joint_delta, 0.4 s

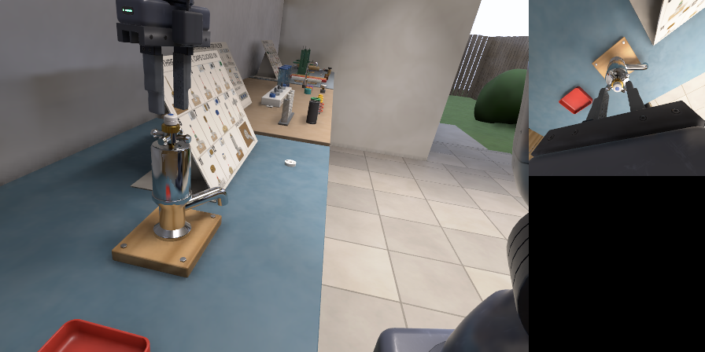R joints 35 27 69 0 84 0, 446 -271 1091, -1 0 -100, -57 -82 0, 34. Torso joints 488. Camera 353 172 1194, -10 -90 -42, -99 6 11

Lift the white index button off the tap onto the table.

R501506521500473500500
